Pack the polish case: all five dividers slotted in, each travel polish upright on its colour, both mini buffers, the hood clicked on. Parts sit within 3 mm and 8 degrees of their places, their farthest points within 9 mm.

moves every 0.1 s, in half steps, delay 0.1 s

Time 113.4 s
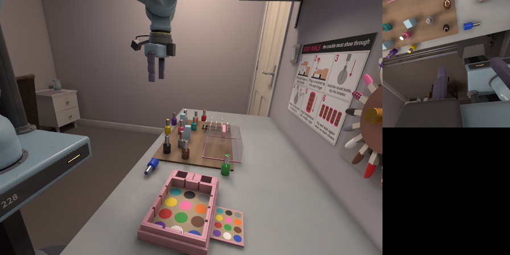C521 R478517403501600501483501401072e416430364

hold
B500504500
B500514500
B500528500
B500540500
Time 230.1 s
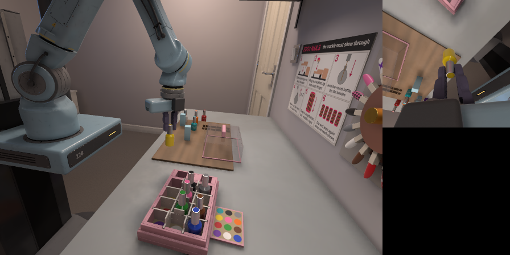C521 R490553380501600500419500442014e443438400

R516500392500500500500
R515500390
R514502394
R514508407
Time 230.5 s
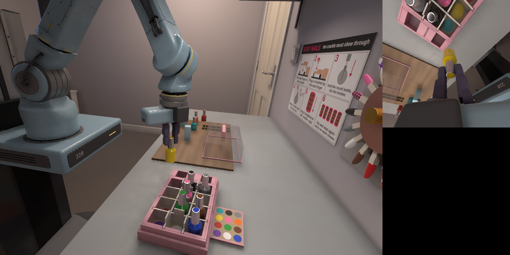C521 R493553356500600500419500442014e448441387

R512514424
R508522454
R502526479
R500518494
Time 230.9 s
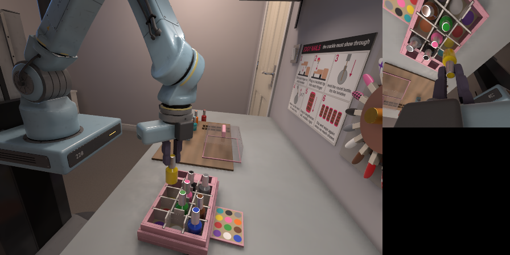C521 R496556340501600500419500442014e453446377

hold
hold
hold
R499510502499500498500
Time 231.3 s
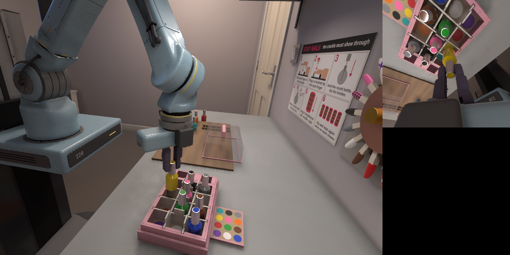C521 R496558339501600499419500442014e454447376

R499524504
R499540504498500499500
R501548502
R500540500
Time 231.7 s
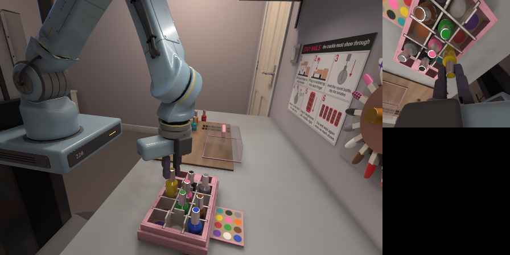C521 R496564340502600498419500442014e456450375

R500526500500500500510
R500512500500500500509
hold
hold
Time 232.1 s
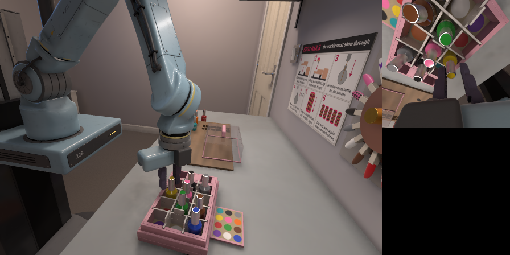C521 R496569340502600498419500442023e459453373

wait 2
R502486501
R504470505
R505454517
R505448532
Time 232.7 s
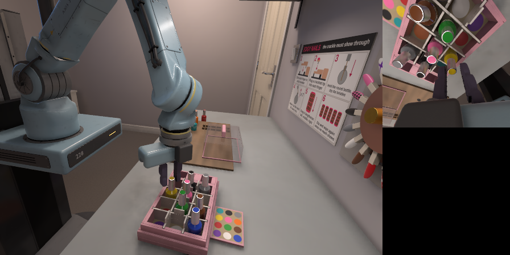C521 R496566340502600498419501442023e458451375

R507460562e484472554
R510478589500500500504e491480567
R514492604
R513498608
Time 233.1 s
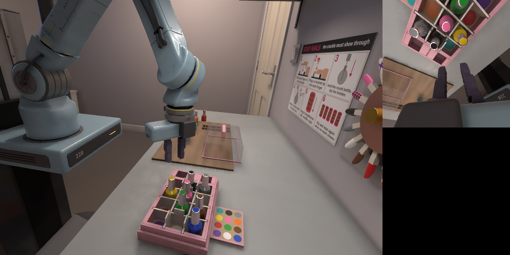C521 R498558353502600498419501442026e454445386

R514500610
R513502613501500502500
R512500611
R514500610
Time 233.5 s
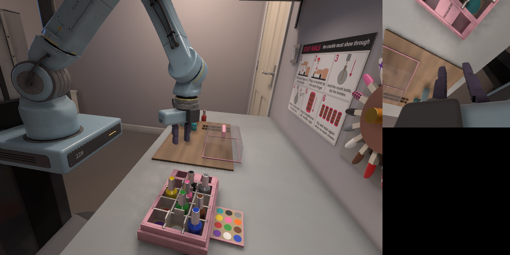C521 R501558377502600498418500442027e453444400

R514500610
R514500610
R514500610
R512500611502500501500
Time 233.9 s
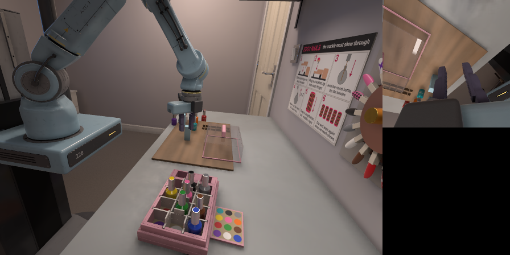C521 R504558401501600498418500442027e451445415

R513502613
R514500612
R514500612
R513500608
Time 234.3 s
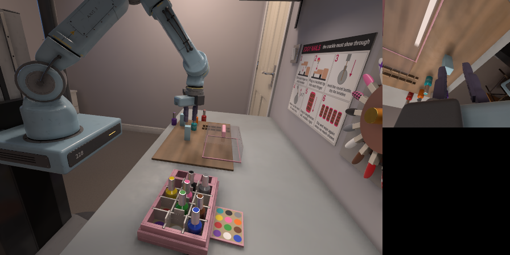C521 R507558426500600499418500442027e450448428

R514502610
R513502608
R511506599
R510510582
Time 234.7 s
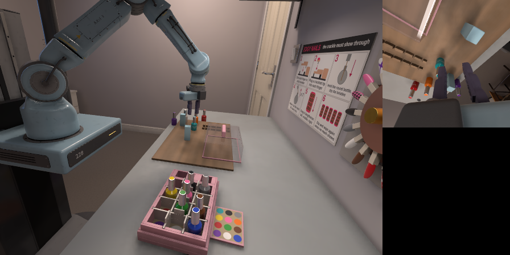C521 R509558450500600500418500442027e448454441

R508520552
R503526524
R500516508
hold
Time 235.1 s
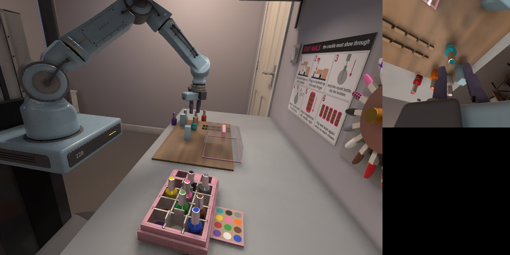C521 R511562462500600500418500442027e449460448

R500500500
hold
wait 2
R501510498
R503520495
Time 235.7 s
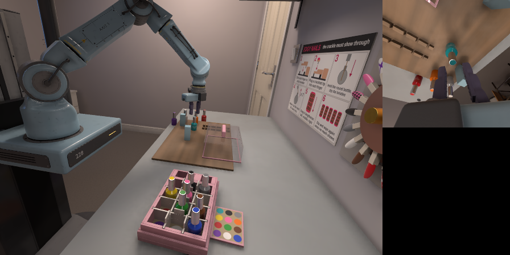C521 R511562463500600500418500442027e449460448

R501528496
R497530497
R495528497
R497522497
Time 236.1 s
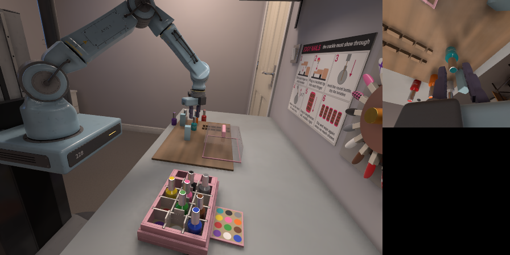C521 R511568462500600500419500442027e451463449

R497512497
hold
R500500500
R501500502500500500473
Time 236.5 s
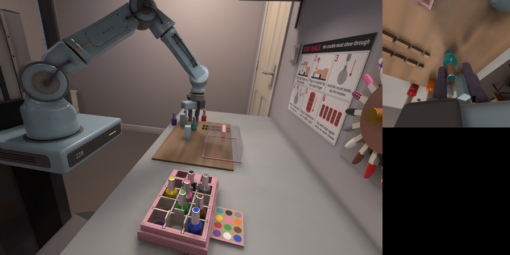C521 R510571462500600500418500442027e452464449

hold
R500500500
hold
hold
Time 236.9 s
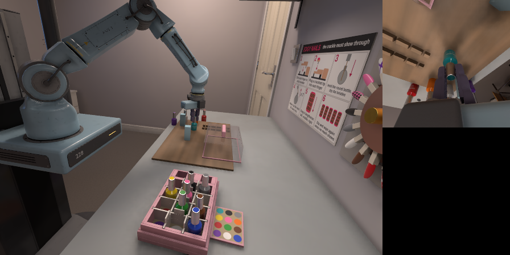C521 R510571462500600500418500442015e452464449

hold
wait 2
R500488500
R499472498
R498446486
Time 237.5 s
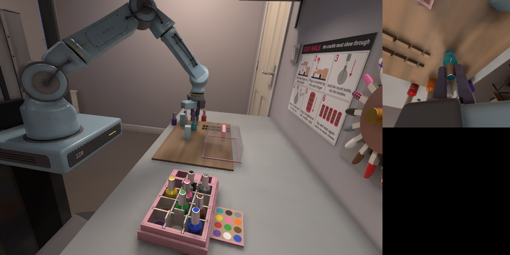C521 R510570462500600500418500442014e452464449

R498428471
R496426447
R492438425
R489458410
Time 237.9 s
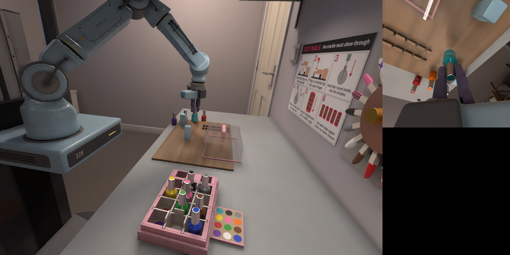C521 R510556455500600500418500442014e447455443

R489478401
R489492399
R488498397
R488500396
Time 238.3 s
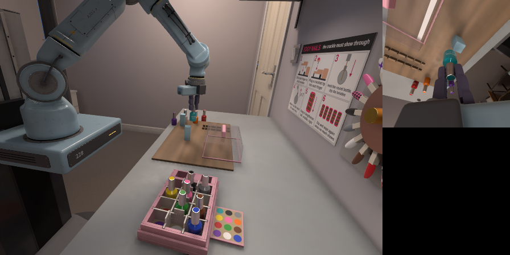C521 R507550434501600500419500442014e445446431

R490500395
R490500397500500500500e505488451
R488500397e505490451
R488500397e506492448
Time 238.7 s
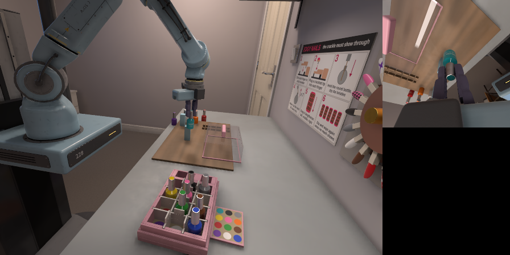C521 R505550411501600500419501442014e447443419

R488498396e508492446
R488498396e507496444
R490500397e507498444
R490500397500500500500e509502443
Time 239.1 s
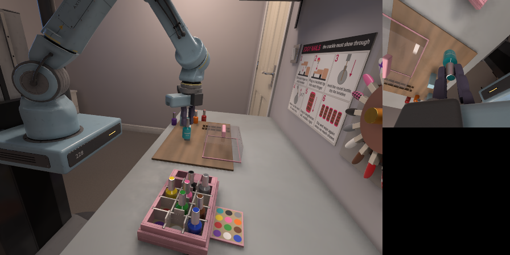C521 R502550388501600500419501442014e448441407

R488500396e509502443
R488500397e507504444
R491502399e509508443
R489512410e513514449
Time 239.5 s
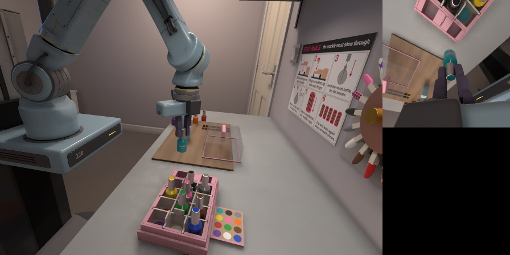C521 R500550366501600500419501442014e450442394

R491520422e516518454
R494526450e518518466
R498524478e516514481
R500514494e509508493
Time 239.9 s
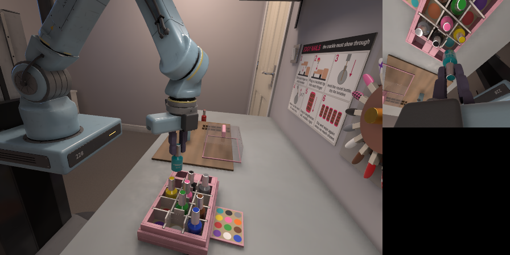C521 R498554349501600500419501442014e453445384

R500506500e504502499
hold
R500500500502500499500
hold
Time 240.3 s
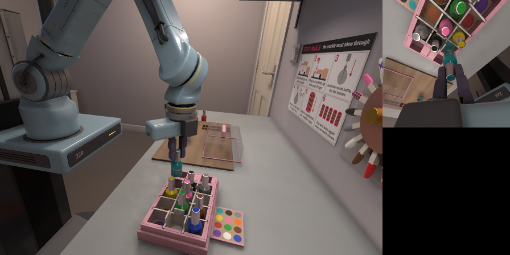C521 R498556348501600500419500442014e454446384

R500498500
hold
hold
R498506501498500499500
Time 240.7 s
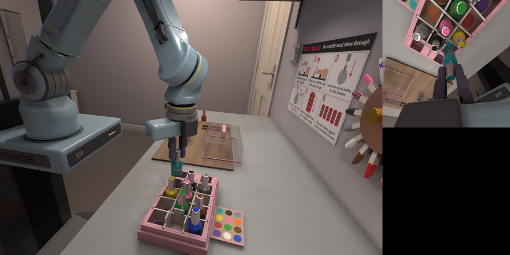C521 R498556348501600501419501442014e454446383

R499516502497500497500
R499534502
R500546500
R502548499
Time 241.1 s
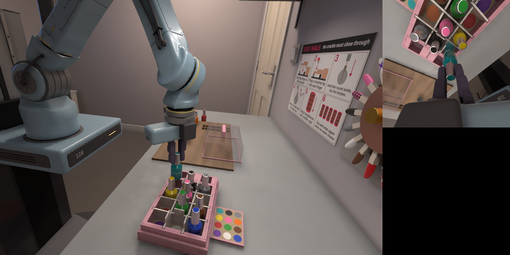C521 R498560349502600499419502442014e455447383

R501538502
R501528502
R500518500499500498510
R499510498499500498508
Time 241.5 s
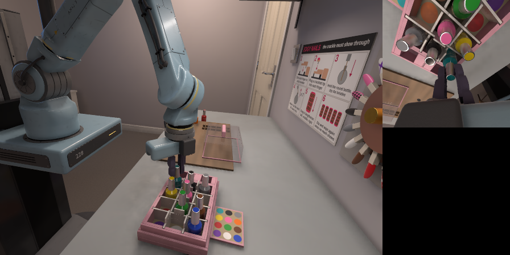C521 R498569349502600499419502442014e460452380

hold
hold
hold
hold
R503486503
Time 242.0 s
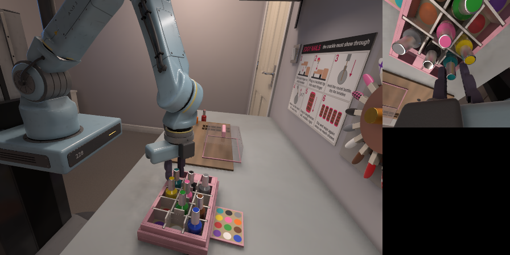C521 R498570349503600499419502442023e460452379

R504472505
R502456514
R500446523
R495460551
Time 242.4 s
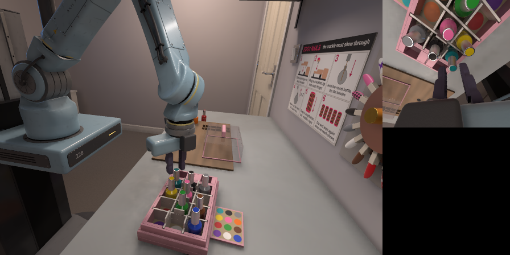C521 R498564350503600499419502442023e458449382

R493484579501502502504
R490498598
R488500607
R489498609
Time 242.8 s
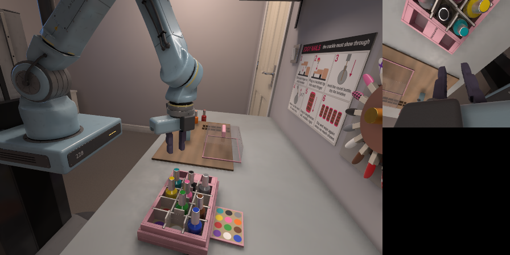C521 R497559366503600499418502443027e453444393

R489500609
R489500611
R491500608
R489500609501498502500
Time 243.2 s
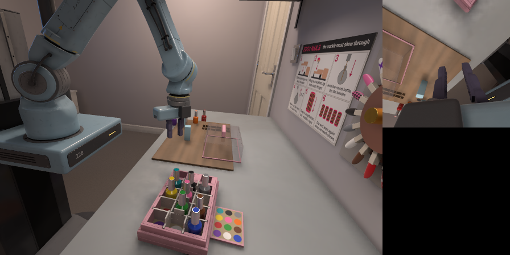C521 R495559390503600499418502443027e449442407

R489500611
R489500609
R489500609
R491500608e474510570
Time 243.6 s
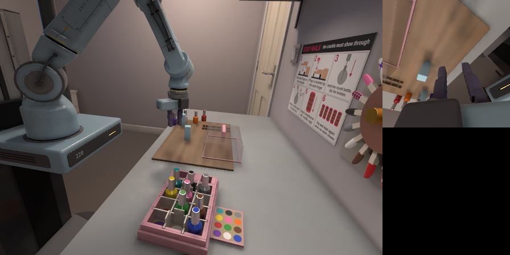C521 R492559414502600499419501442027e444442422

R491500608501500502500
R489500611
R489502609
R489502611
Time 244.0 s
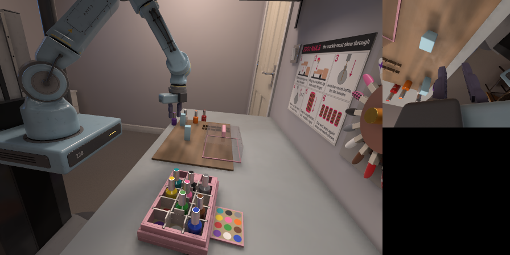C521 R490559438501600500418500442027e438444436

R489500611
R489500609
R490502607
R491506596
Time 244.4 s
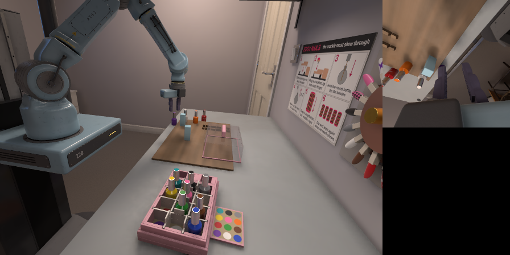C521 R487559462500600500418500442027e433449449

R491512581
R495522549
R500526523
R502518506
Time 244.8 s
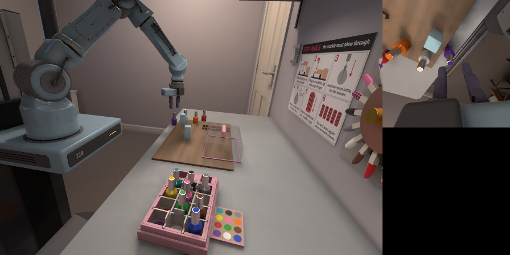C521 R485562480500600500418500442027e430455458

hold
R499500498
hold
R500502500
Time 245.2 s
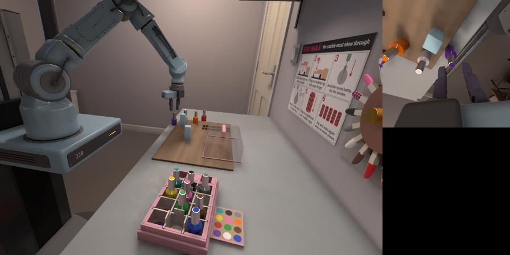C521 R486564480500600500419500442027e431456459

R499510504
R498520509
R497528505
R498530499
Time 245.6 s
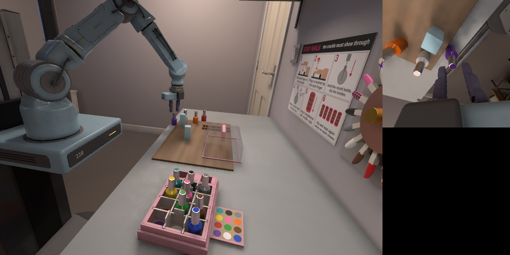C521 R485567482500600500419500442027e432458460

R497528497
R496524499
R498514499
hold
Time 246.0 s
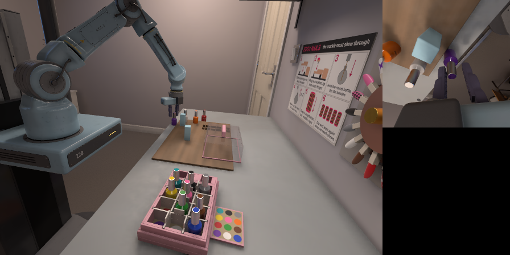C521 R485573481500600500418500442027e434461462

hold
R500500500500500500473
hold
hold
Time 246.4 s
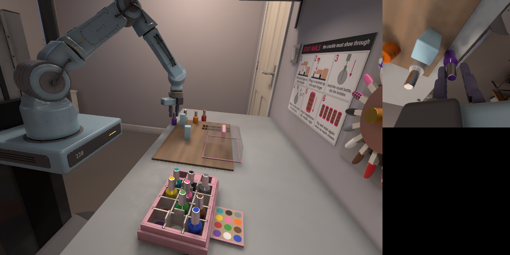C521 R485573481500600500418500442019e434461462

hold
hold
hold
R500486500
R500468500
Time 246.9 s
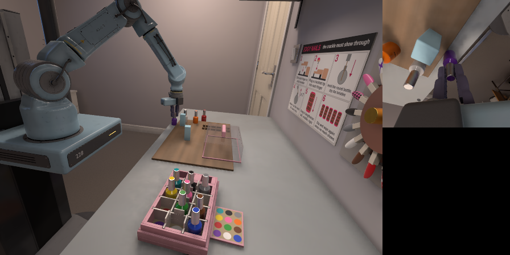C521 R485573481500600500418500442014e434461462

R500442492
R501420481
R501410460
R502416441
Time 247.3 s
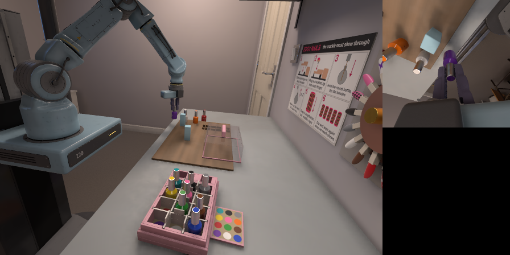C521 R485561479501600500419501442014e430454457

R505436420
R505458405
R505480397
R506494393
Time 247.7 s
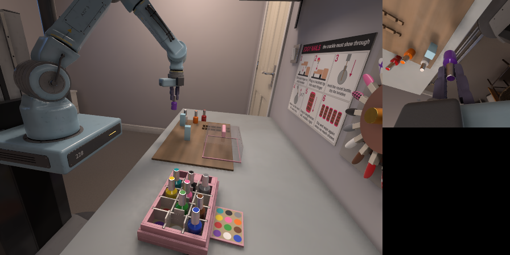C521 R485547462501600500419501442014e426442444

R506500393
R504500393
R503500391
R506500393
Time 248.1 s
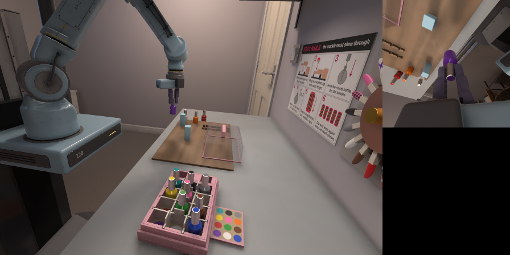C521 R486546439501600500419501442014e429437432

R506500393
R506500393
R505500391e519496455
R504498393e519498455
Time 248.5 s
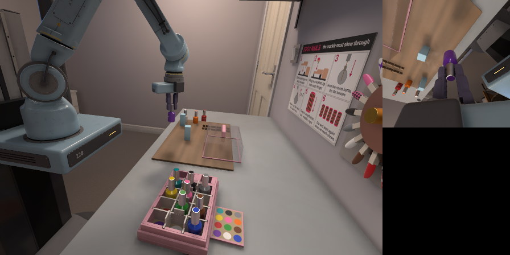C521 R488546415501600500419501442014e433435420

R504500393e520500451
R506500393e522502450
R506500393e523506450
R505498391e523506448
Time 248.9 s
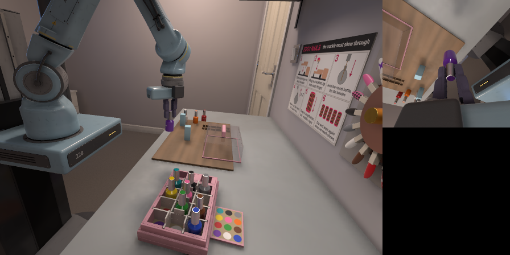C521 R489546391501600500419501442014e437435410

R505500391502500499500e525510447
R506500393e525512447
R506500393e524514446
R506498393e524516444
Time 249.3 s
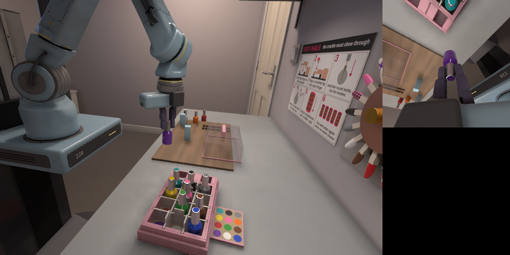C521 R490546367501600501419501442014e442436398

R506500393
R506502395
R506504393
R504510395
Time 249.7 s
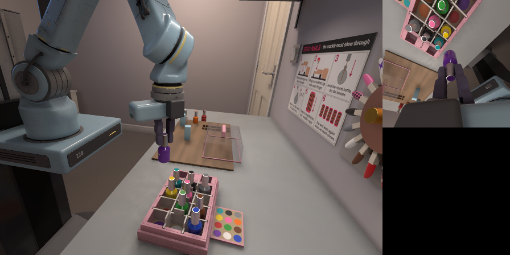C521 R491546344501600501419501442014e447440386

R504528408
R503544429
R503544458
R502532483
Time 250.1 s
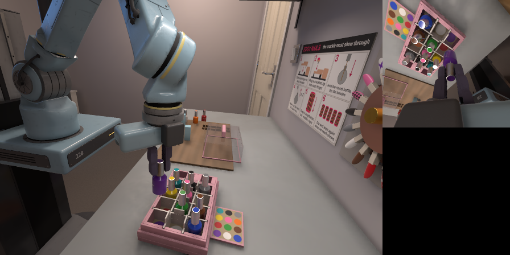C521 R492552324501600501419501442014e453448372

R501518498
hold
hold
R498498501
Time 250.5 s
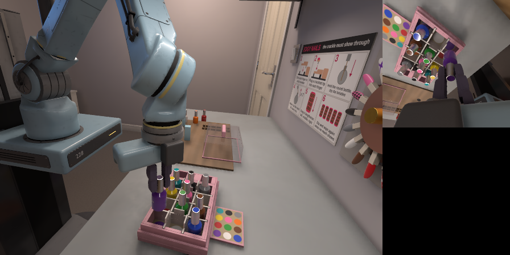C521 R492557321501600500419501442014e456451370

hold
R499506498499502498500
R499514498499502496500
R498532501
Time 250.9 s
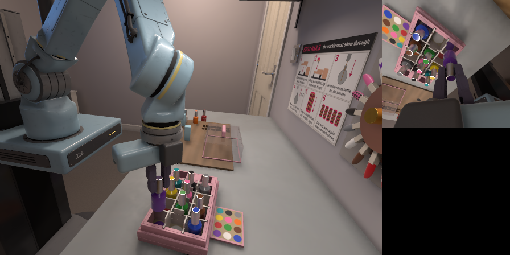C521 R492557321502600500418502443014e455451370

R498546501
R500548500
R500538500
R500528500
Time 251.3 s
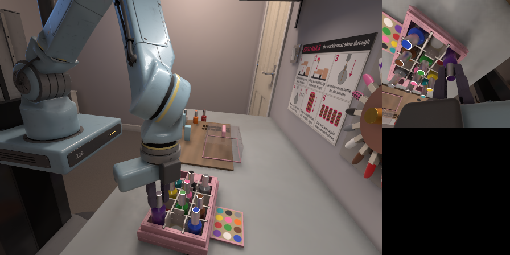C521 R491566321503600500418502443014e458455367

R500520500498500501510
R500510500500500500508
hold
hold
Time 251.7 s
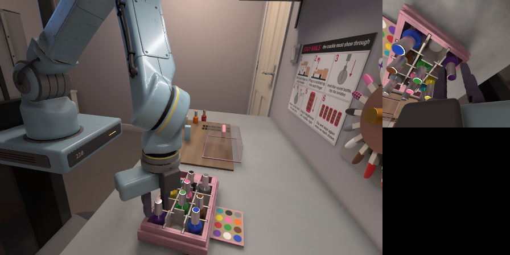C521 R492570321503600500418502443023e460457365

hold
hold
R502486501
R505470505
R504454513
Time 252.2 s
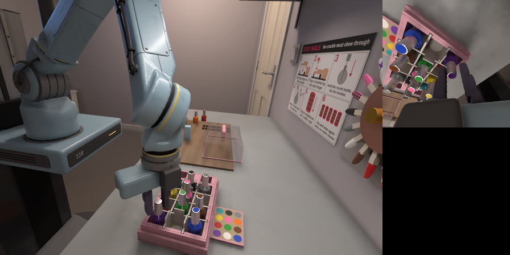C521 R492568321503600500418502443023e460456365

R505444526
R507456556
R510474582498500501505
R513490600
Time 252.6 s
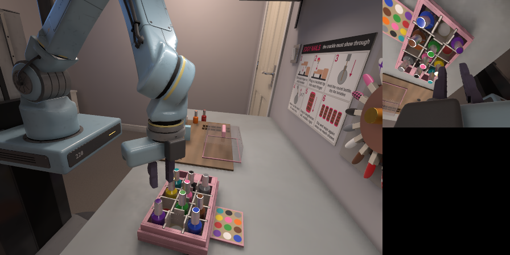C521 R493558330503600500418502443023e456450373

R513498606
R513500608
R513500608
R514500610e495494572
